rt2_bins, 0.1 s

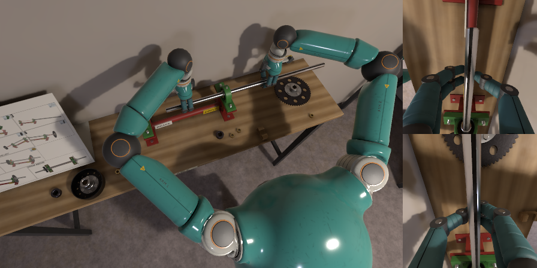R 558 -182 88, 0 2 -100, -100 1 0, 0, tips 0 1 141, 12 3 144, -12 3 144. L 554 171 110, 0 0 -100, 100 0 0, 13, tips 0 15 145, 12 -15 146, -12 -16 146. Base. Camera 101 279 841, 39 -16 -91, -35 -94 1

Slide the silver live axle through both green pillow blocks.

0 128 136 128 128 128 128 255 128 128 128 128 128 128 128 128 128 128 136 128 128 128 128 255 128 128 128 128 128 128 128 128 128 128 128 128
